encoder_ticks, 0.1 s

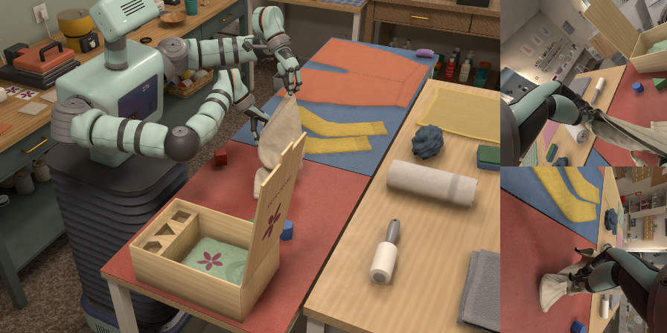R joints 96 11 -66 93 89 -122 81, 459 116 126, 22 -44 -87, 72 68 -16, 0, tips 13 32 105, 19 40 105, 3 38 105. L joints 83 56 -30 106 104 -105 64, 543 131 310, 16 -9 -98, -86 48 -18, 0, tips 13 -33 105, 18 -44 106, 3 -41 104. Torso joints 218. Base. Camera 1076 -1083 1004, -39 71 -58, 89 46 -3
3137,2176,1302,3104,3062,657,2971,0,13,32,105,19,40,105,3,38,105,2996,2687,1712,3249,3237,857,2781,0,13,-33,105,18,-44,106,3,-41,104,218,0,0,2048

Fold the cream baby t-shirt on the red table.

3127,2214,1337,3158,3077,676,2953,0,18,70,83,13,16,90,5,26,98,2995,2674,1725,3216,3240,868,2725,0,18,-71,83,15,-18,91,5,-30,98,218,0,0,2048
